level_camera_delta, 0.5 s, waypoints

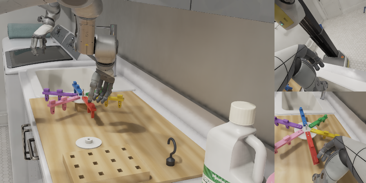R -148 412 1220, -35 93 -15, 31 26 92, 44, tips 14 20 134, 25 81 135, 6 80 135, -11 81 132. L -502 356 1771, 0 100 0, 37 0 93, 38, tips 14 -23 134, 26 -77 136, 7 -77 136, -11 -43 71. Base. Camera 541, 1 30 95, 100 -4 0

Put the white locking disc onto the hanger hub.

R501511405511427487500t500500500i500500500m500501500r500500500 L500500499500500500499t500500500i500500500m500501500r500500500 B500500500
